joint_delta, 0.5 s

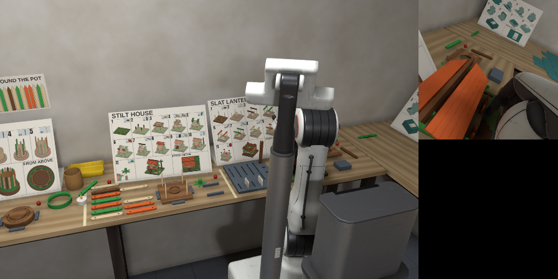R joints 18 -5 125 -59 55 89, 495 -251 56, 20 1 -98, -1 -100 -1, 35, tips 21 27 177, 21 105 178, 9 62 105, -14 57 94, -30 55 84. Torso joints 312. Base. Camera -648 489 871, 85 -25 -46, -28 -96 -1

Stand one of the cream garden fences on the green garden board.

R452428440538614313499t500499500i500500500m499500500r500500500l500500500 B500500500
